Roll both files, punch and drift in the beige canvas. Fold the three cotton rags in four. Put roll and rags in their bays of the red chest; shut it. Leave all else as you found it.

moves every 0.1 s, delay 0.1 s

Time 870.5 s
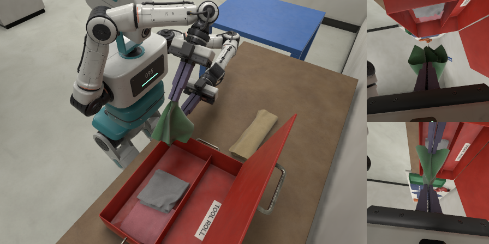C550 R492636387463569438585498448003e441594421 L496666394448509415585498447003e555670521

hold
hold
hold
hold
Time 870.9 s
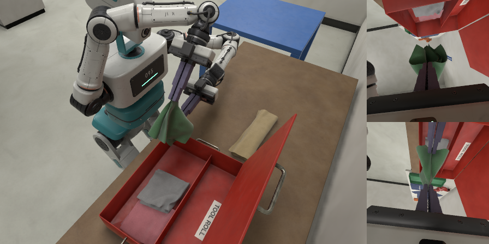C550 R491636386463569438585499448003e442594421 L496666394448509415585498448003e555670521

hold
hold
hold
hold
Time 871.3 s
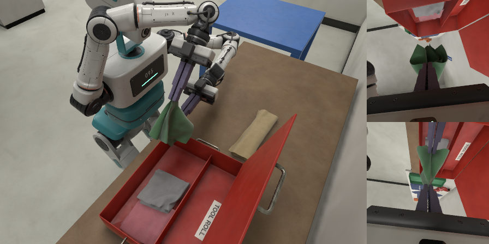C550 R491636386463570438585498447003e441594421 L496666394448509415585498448003e555670521

hold
hold
hold
L500501500500500500507
L500500500
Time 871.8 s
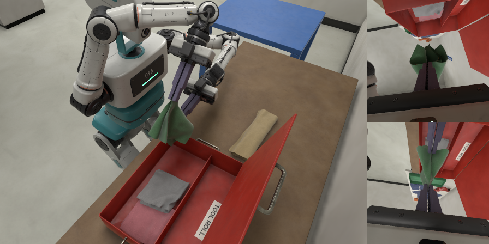C550 R491636386463570438585498447003e441594421 L496666394448509415585498447003e555670521

hold
hold
L500499500500500500511
hold
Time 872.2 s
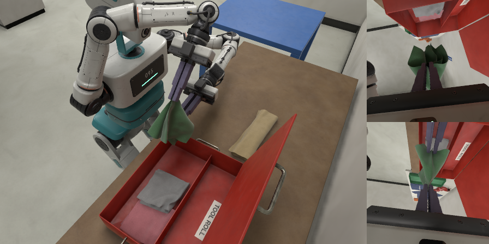C550 R491636386463570438585498447003e441594421 L496666394448509415585498447009e555670521

L500499500500500500510
L500499500
L499499500
L499498499
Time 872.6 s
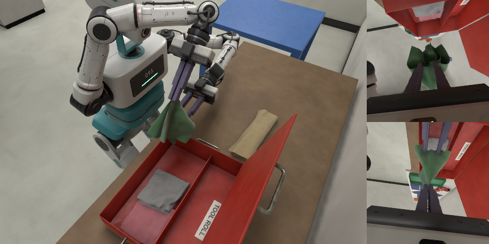C550 R491636386463570438585498447003e441594421 L496666394448509415585498447030e555670521

L499498498
L499498497
L499497497
L499497498
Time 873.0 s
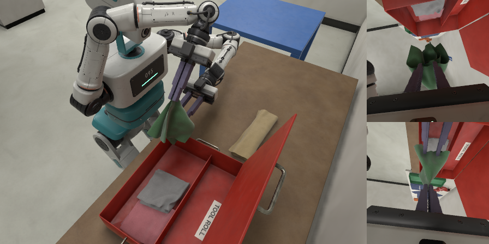C550 R491636386463570438585498447003e441594421 L495665393448509415585498447030e556669520

L499499498
hold
L500500499
hold
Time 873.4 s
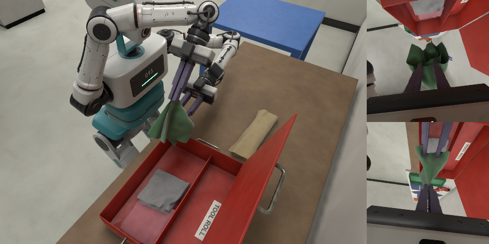C550 R491636386463570438585498447003e441594421 L495664392448509415585498447030e556667519

hold
L499500500
hold
hold
hold
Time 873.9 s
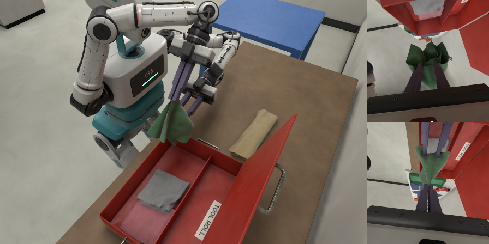C550 R491636386463570438585498447003e442594421 L494664392448509415585498447030e556667519

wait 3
R501499500500497500500 L506500507
R502498500500495500500e496499495 L511500515
R502497501500495500500e497499492 L514500521
R503497500500495501500e498498493 L515500523
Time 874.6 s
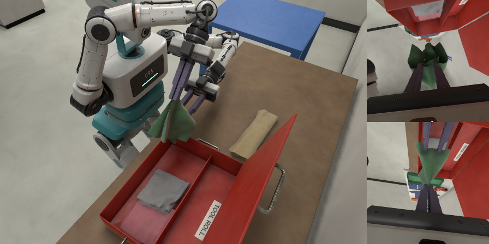C550 R492635387466570437587498452003e440594420 L498664397448509415585498448030e555670523

R504497500500495501500 L517500523
R504497501500494500500e497499493 L518500523
R506496502500490500500e494498489 L520501523497500502500
R509495503500486500500e493497487 L524503522494499504500
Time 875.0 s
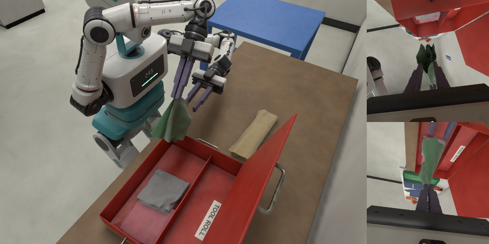C550 R494634387472569434592499460003e440593417 L505664407448508415585498448030e552676535

R512494506500485500500e495498488 L529507522493499505500
R514494508500485500500 L533510521493499504500e480538519
R516493510500485500500 L537512520492499504500e478544512
R517493511500485500500 L537514519492499505500e477543505
